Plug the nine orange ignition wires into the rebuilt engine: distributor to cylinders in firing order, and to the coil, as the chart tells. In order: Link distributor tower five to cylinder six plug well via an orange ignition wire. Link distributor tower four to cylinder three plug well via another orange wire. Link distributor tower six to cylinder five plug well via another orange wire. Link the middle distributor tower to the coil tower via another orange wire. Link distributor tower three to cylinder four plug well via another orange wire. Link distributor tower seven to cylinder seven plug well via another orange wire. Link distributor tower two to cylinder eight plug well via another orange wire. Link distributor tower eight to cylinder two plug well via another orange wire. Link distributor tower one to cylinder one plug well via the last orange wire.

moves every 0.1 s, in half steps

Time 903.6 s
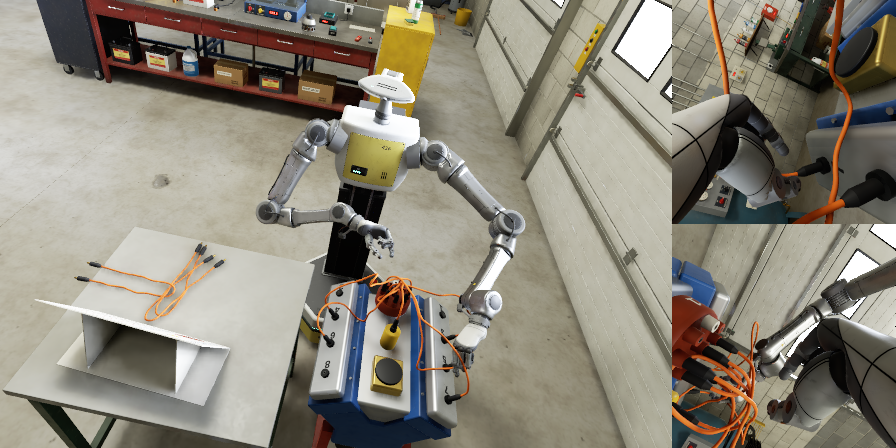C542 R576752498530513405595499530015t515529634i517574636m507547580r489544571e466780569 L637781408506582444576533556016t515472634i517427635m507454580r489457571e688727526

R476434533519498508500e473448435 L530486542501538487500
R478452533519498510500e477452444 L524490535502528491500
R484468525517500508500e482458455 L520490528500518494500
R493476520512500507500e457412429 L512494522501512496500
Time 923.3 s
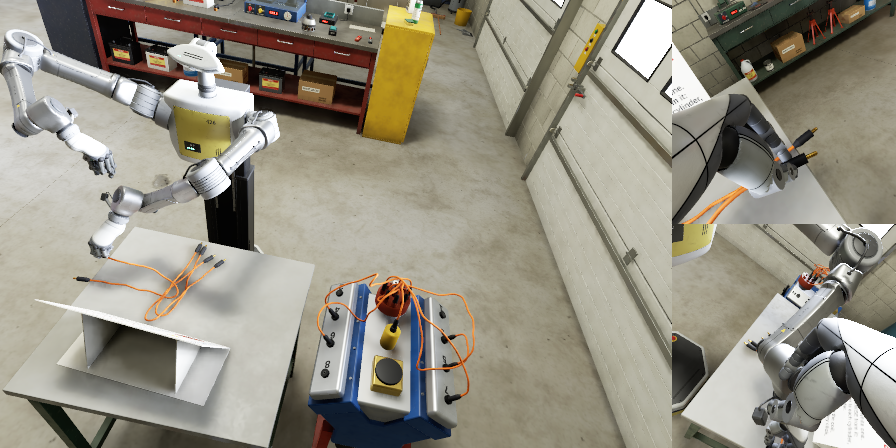C542 R331719524498600503599503485015t515529634i517573636m507547580r489544571e257652589 L327785492478597506530501595000t517458633i517438634m507452568r489454561e425695503

L574444483501514512500t501473487
L576444484501516512500t501473487
L576444484501516512500t501473487e610466488
L576442484501516512500t501473487
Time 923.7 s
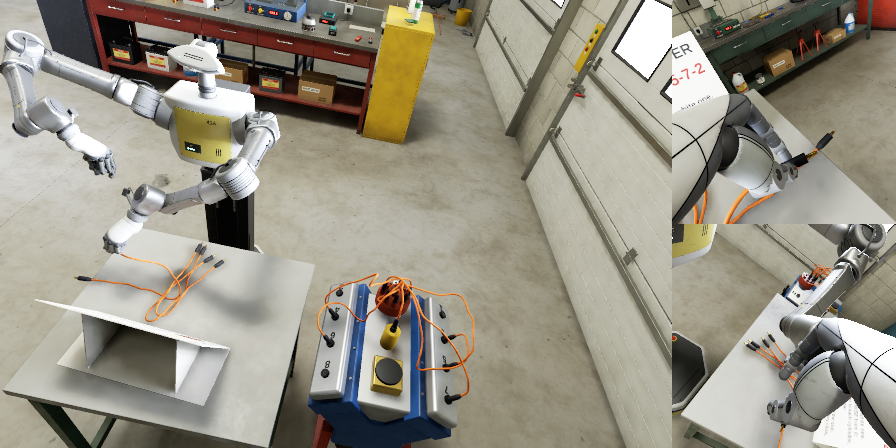C542 R331719524498600503599503485015t515529634i517573636m507547580r489544571e257653590 L344772489470595508540505591000t517458633i517438634m507452568r489454561e448688499

L575442487501514512500t501473487
L575440487502514514500t501473487
L577444486502514514500t501473487e611480513
L578444484502514514500t501473487e608480519
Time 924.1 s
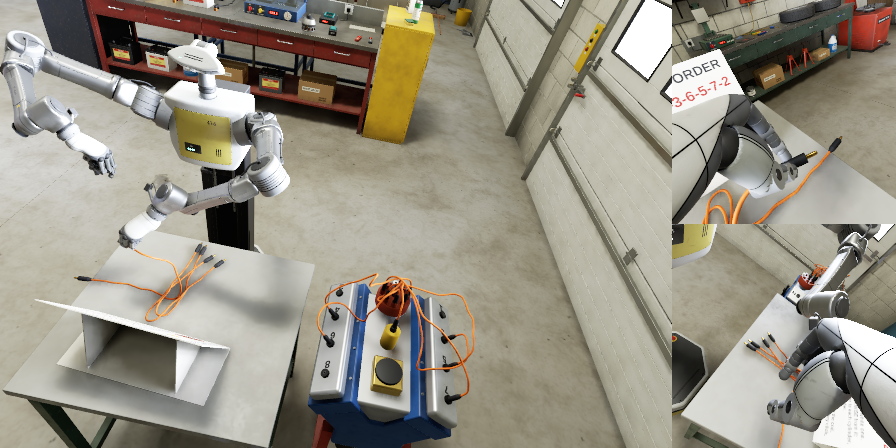C542 R331718524498600503599503485015t515529634i517573636m507547580r489544571e257653590 L359759486462592511548509587000t517458633i517438634m507452568r489454561e471684501

L576444484500512516500t501473487e606484526
L577446486500512516500t501473487e604492533
L577444486500510516500t501473487i506528486e601494538
L577442486498508517500t501473487e598496543
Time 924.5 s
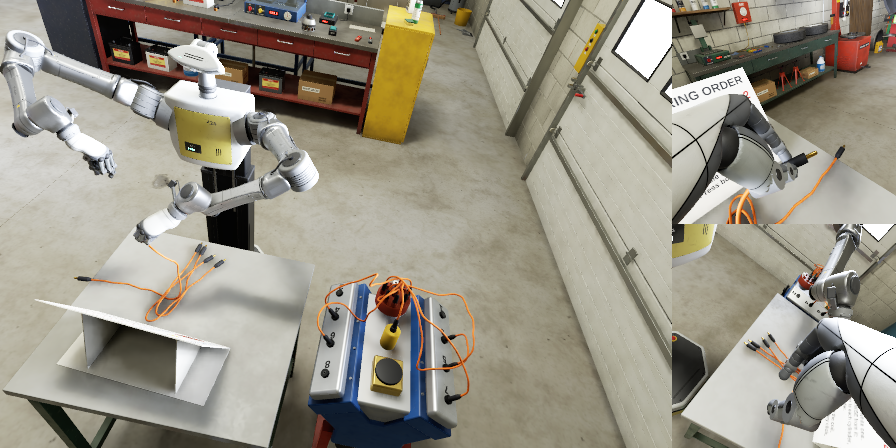C542 R331718524498600503599503485015t515529634i517573636m507547580r489544571e256653590 L374748483452587514553516583000t517458633i517438634m507452568r489454561e493681508

L578444488499508519500t501473487
L578446488497506519500t501473487
L578446488494504518500t501473487
L579448488494500518500t501473487
